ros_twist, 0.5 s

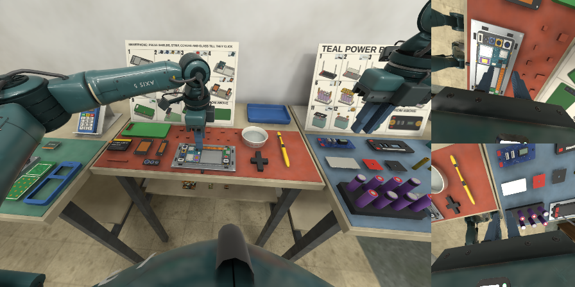R 434 -309 162, -1 0 -100, 0 -100 0, 15. L 484 83 52, 0 -1 -100, 100 0 0, 39. Base. Camera 112 6 385, 73 6 -68, 8 -100 0

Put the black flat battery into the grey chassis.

right_twist: {linear: {x: 0.000, y: 0.000, z: 0.000}, angular: {x: 0.00, y: 0.00, z: 0.00}}
right_gripper: {position: 0.015}
left_twist: {linear: {x: 0.000, y: 0.223, z: 0.001}, angular: {x: 0.02, y: 0.00, z: 0.02}}
left_gripper: {position: 0.065}
cmd_vel: {linear: {x: 0.000, y: 0.000}, angular: {z: 0.000}}
